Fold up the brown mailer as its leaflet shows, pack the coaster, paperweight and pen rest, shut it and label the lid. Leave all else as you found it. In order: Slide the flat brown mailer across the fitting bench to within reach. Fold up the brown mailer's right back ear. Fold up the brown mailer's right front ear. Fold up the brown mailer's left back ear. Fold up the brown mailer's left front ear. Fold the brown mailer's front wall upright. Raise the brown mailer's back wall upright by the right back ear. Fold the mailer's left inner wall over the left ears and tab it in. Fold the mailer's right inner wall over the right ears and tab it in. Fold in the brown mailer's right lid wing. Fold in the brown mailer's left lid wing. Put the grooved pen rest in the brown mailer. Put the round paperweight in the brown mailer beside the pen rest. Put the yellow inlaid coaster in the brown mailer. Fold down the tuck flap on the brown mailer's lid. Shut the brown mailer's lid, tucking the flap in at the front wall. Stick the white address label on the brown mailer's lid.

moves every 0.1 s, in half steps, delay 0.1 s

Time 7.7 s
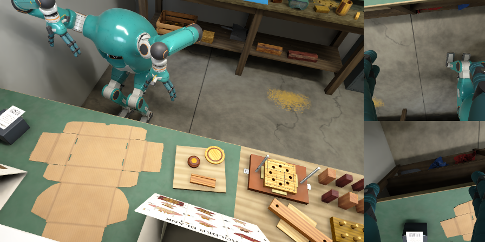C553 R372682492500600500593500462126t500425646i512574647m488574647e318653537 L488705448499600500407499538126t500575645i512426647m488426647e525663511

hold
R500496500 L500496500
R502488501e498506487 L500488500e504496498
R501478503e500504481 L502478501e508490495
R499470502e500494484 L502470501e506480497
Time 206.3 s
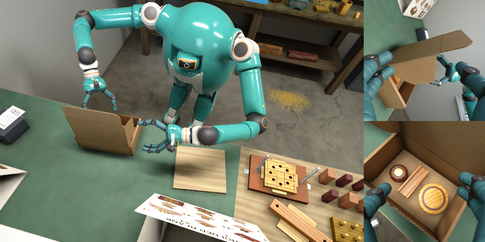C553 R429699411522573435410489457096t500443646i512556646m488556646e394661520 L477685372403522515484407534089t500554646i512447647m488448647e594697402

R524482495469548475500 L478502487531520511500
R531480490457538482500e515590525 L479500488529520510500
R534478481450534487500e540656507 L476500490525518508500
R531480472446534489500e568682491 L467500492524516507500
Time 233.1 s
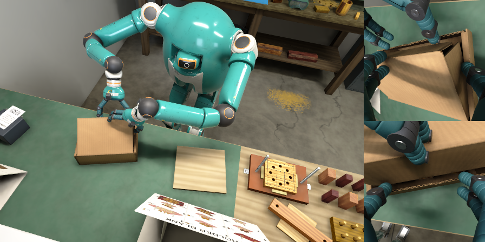C553 R440711412497583444400499504094t500444646i512556647m488556646e402681506 L453708401452584525585552488105t500562645i512440646m488440646e552676395

R499502506500500500500t500499500 L492516502483484481500t500501499
L496504500490492489500t500494501
Rt500499499 Lt500492502
Lm500502501
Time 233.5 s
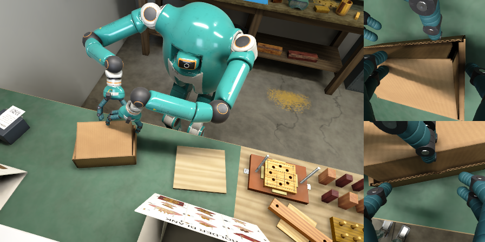C553 R440711413497583444400500504095t500444646i512556647m488556646e401681507 L452710401462592510592539492109t500566644i512441646m488440646e547672396

Li500502501
R497500505t500505500i500495500m500495500 L499504502499498497500
R486492527t500512500i500488500m500488500 L499506509498490492500m500503500
R474486545501500503500m500488500 L498510515496486484500
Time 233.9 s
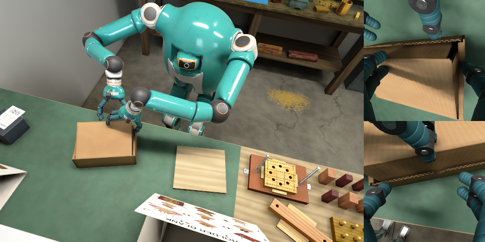C553 R440711413497583444400500504094t500444645i512555647m488555646e401681507 L452711401463592510592538492104t500561646i512441647m488440647e547672396

R456488546499494509500t500508500i500488500m500488500 L497512517497486473500m500503500
R438492538499488518500t500505500i500488500m500488500 L497514517503486467500
R419496527498484527500t500504500i500488500m500488500 L495514516506486471500i500499500
R405498519498482531500t500505500i500488500m500488500 L496516514505486475500m500503501
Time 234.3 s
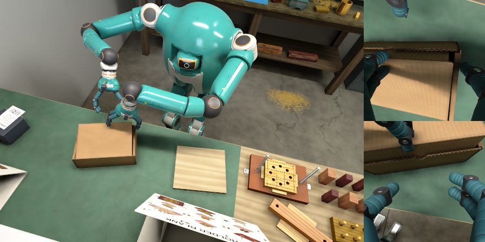C553 R430709423494582443400492500069t500455645i512541647m488541646e397675520 L452713404479598506598521502102t500561646i512442647m488441646e538668400

R400500516499482534500t500508500i500488500m500488500e490452557 L497514510506490482500
R402500517498480536500t500512500i500488500m500488500 L497512505503494490500
R402500517498480536500t500512500i500493500m500490500 L503502499495498501500
R400500516499480534500t500512500i500495500m500495500 L511494493489500510500
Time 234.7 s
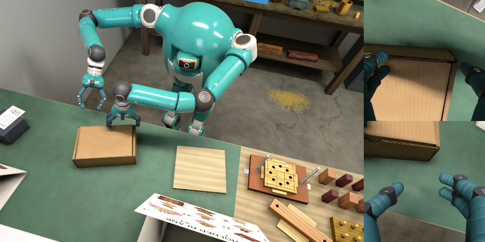C553 R408708426482578440407467486046t500463646i512527647m488527647e395665532 L451715407492599508599508510102t500561646i512441647m488441647e531666404

R402500517497480533500t500509500i500499500m500499500 L521498475488500512500m500499500e545502471
R402500517496480535500t500503499i500495499m500497499 L528506465489498510500
R402502517498480536500t500503500i500497500m500498500 L521518473494500506500
R400502516499480534500i500498500m500499500 L508526486
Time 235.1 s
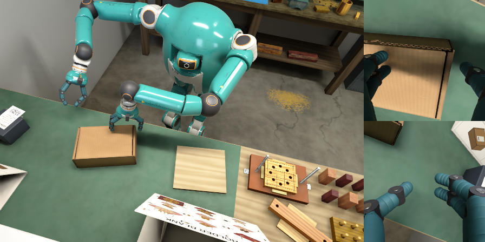C553 R386708430472570434422444474030t500475645i512522647m488522646e395657542 L455715402484599499598516510102t500561646i512441647m488442647e539667399

R399502517496482535500t500505499i500498499m500497499 L501528494
R401502518496482535500t500501500i500499500m500499500 L501526498
R401500518499480534500t500503499i500497499m500497499 L500520500
R400500516499480534500t500499501i500501501m500502501e499488497 L500520500m500501500
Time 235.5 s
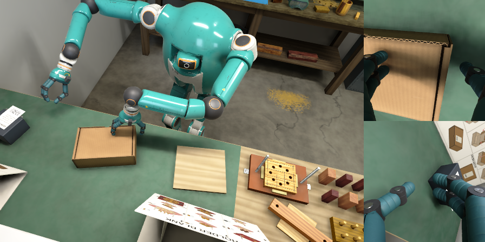C553 R364708433465559428444425466024t500478645i512519646m488519646e396653547 L456720400482598498598518509103t500561646i512441647m488440647e541670398

R402502512497482533500t500502500i500499500m500499500e496490486 L500520500502500497500i500501500
R410504512496482530500t500500501i500502501m500501501e497488482 Lm500503501
R432502509497486524500t500501500i500501500e495478474 Li500504500m500505501
R452498507499492518500e494470471 Li500504501
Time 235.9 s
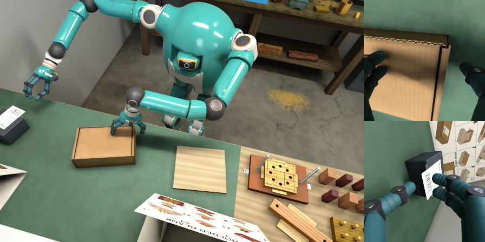C553 R343709436462549421469413461023t500479645i512519646m488519646e396651544 L456721400480598498597520509106t500561646i512438646m488437646e542671398

R461500507500494512500e497472473 Li500505501m500506502
R471502506499496509500e495484476 Lm500507502
R488510505 Li500505501m500507502
Li500506501m500508502
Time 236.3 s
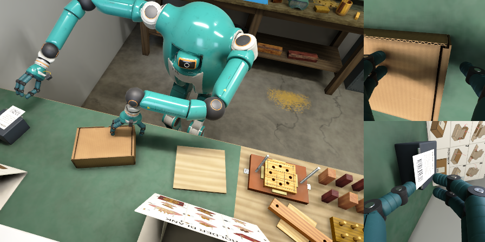C553 R335708438462544419481410460024t500479645i512520647m488520647e395646538 L456721400479598498597521509106t500561646i512438646m488437645e542671398

R498500499 Li500507502m500509503
Lm500509503
Li500507502m500510503
R497510494 L502506501i500507501m500510502
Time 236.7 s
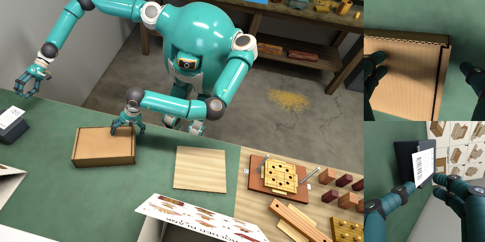C553 R334708438462544419482410460024t500479645i512520647m488520647e395645538 L456721400479598498597521509105t500561646i512439646m488438646e542671398

R489526480 L502486501i500507501m500511502
R484540465 L503460499i500507501
R478548455 L502436497i500501500m500504500
R478546459496500502500 L503432490504486500500i500497499m500496499
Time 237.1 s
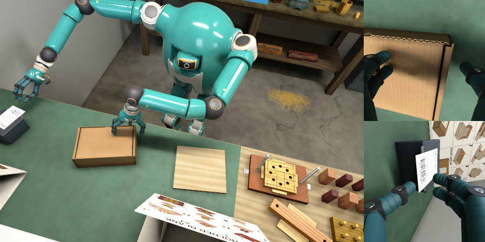C553 R332713433462544419481410460024t500479645i512520647m488520647e394649532 L456717400482598499598518510097t500561646i512445647m488447648e541669398

R486530469490500506500 L507446481514454508500i500495499m500493499
R492518482487500506500 L511462474521430515500m500494499
R494508487484500507500 L512470472524420519500
R493504491487502506500 L512472468526416520500e539512486
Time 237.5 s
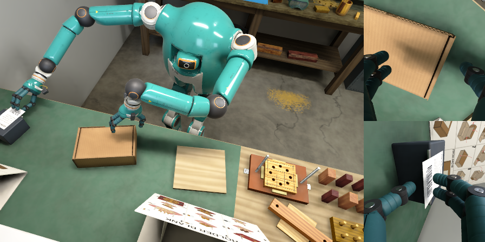C553 R329720426461537416484407466024t500479645i512520647m488520647e394659524 L457705396476597501589521540101t500560646i512442647m488443647e544665396

L512476468527414518500e538512487
L511478469525422517500e531514490
L508484475520436514500e525514494
L505488484513458510500
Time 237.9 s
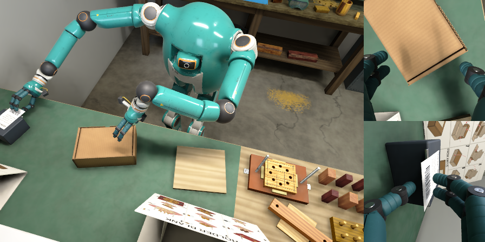C553 R328720425459531414487405472024t500479645i512520647m488520647e394664524 L460699389463593499544519588102t500560646i512441646m488441647e552668393

L502494492504480505500
hold
hold
hold
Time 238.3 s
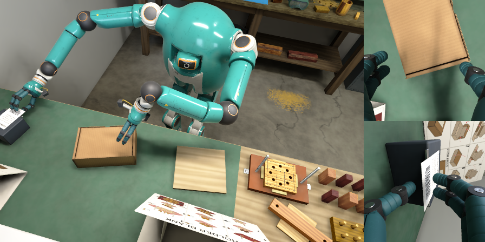C553 R328720425459531414487405472024t500479645i512520647m488520647e394664524 L460697387459591495525516596102t500560646i512441646m488441647e554669393

hold
Rt500505500i500495500m500495500
hold
Ri500495500m500494500
Rt500504500i500495500m500494500
Rt500504500i500495500m500494500
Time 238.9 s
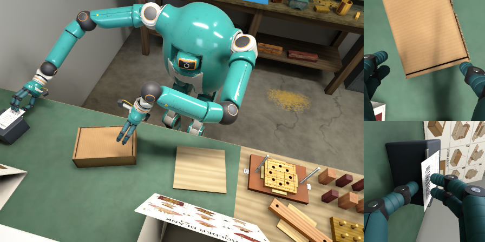C553 R328720425459531414487405472015t500483645i512516647m488515647e394664524 L460697387460591495525516596102t500560646i512441646m488441647e554669393

Rt500504500i500495500m500494500
Rt500504500i500495500m500494500
Rt500504500i500495500m500494500
Rt500504500i500495500m500499499
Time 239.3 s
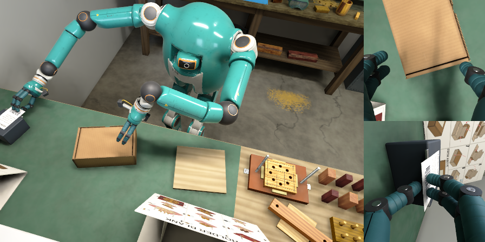C553 R328720425459531414487405472005t500488645i512510647m488510647e394664524 L460697387460591495525516596102t500560646i512441646m488441647e554669393

Rt500504500i500497500m500500499
Rt500504500i500500499
Rt500501499i500497498m500495499
Rt500504498i500493498m500492498
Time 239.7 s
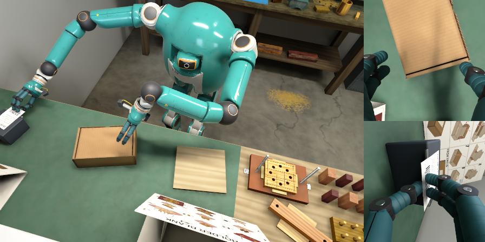C553 R328720425459531414487405472000t500492646i512510647m488510647e394664524 L460697387460591495525516596102t500560646i512441646m488441647e554669393

Rt500507496i500491497m500490497
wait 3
R501502503500500500500
hold
hold
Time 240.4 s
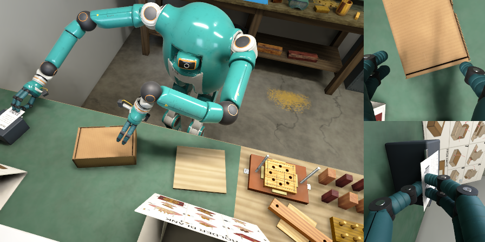C553 R328720425459531414487405472000t500492645i512507647m488507647e394664524 L460697387460591496525516596102t500560646i512441646m488441647e554669393

R502498501500500500500 Lt500491500i500508500m500507500
R502490501499500502500 Lt500487500i500512500m500512500
R501484503497500501500 Li500512500m500512500
R501480503497500501500 Lt500493500i500512500m500512500
R502478504496500502500 Li500512500m500512500
